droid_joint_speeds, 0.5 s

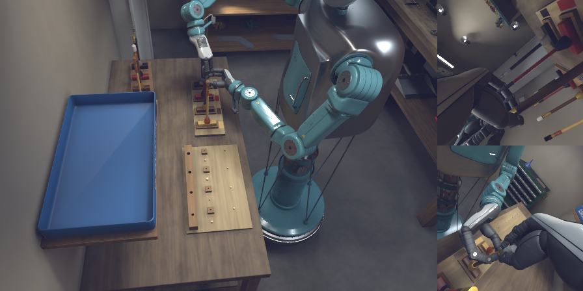R joints 98 46 -106 94 128 -60 -71, 439 -161 247, 0 -1 -100, -26 97 -1, 8, tips 15 35 124, 24 55 125, 6 61 126. L joints 21 1 -63 88 -69 -11 -1, 440 -179 203, 96 -27 0, 26 96 -11, 5, tips 12 -20 126, 20 -39 113, 5 -41 113. Torso joints 395. Base. Camera 537 928 1104, -10 -63 -77, -99 11 4

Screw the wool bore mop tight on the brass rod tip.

[0.56, 0.16, -0.70, 0.70, -1.18, 0.96, 2.34, 1.00, 0.000, 0.000, 0.000, 0.000, 0.000, 0.000, 0.000, 0.000, 0.000, 0.00, 0.00, 0.00, 0.00, 0.00, 0.00, 0.00, 1.00, 0.000, 0.000, 0.000, 0.000, 0.000, 0.000, 0.000, 0.000, 0.000, 0.000, 0.000, 0.000, 0.000]
